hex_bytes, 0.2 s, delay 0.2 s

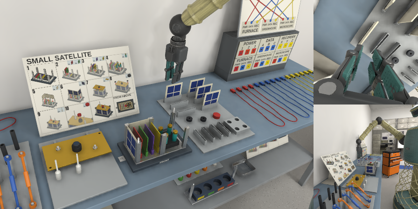R 122 558 1016, 0 100 0, 76 0 -65, 24. Camera 1518, 5 57 82, 100 -9 0

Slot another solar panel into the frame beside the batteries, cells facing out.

8797BC8567FF801958C91
